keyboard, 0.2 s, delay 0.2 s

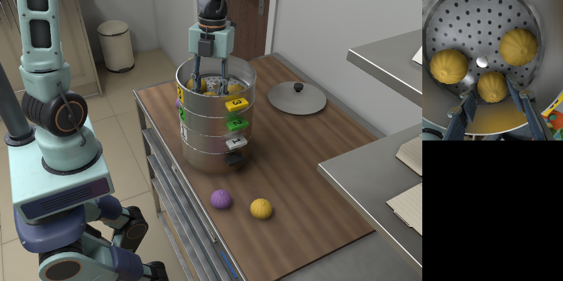R -11 537 768, -5 99 -13, 94 0 -33, 52. Base. Camera 789, -1 67 75, 100 1 0

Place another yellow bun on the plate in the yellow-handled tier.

> z16
